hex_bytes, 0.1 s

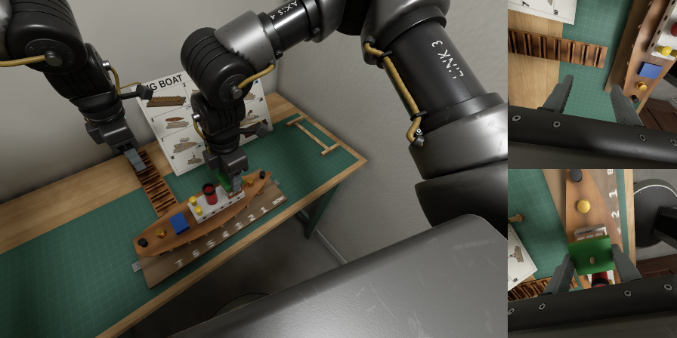R -62 433 309, 0 100 0, 57 0 -82, 55. L -283 382 334, 0 100 -1, 57 -1 -82, 57. Base. Camera 599, 0 79 61, 100 0 0

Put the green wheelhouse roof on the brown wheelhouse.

8027FE81E8008008009928008008008008008007A7800800800
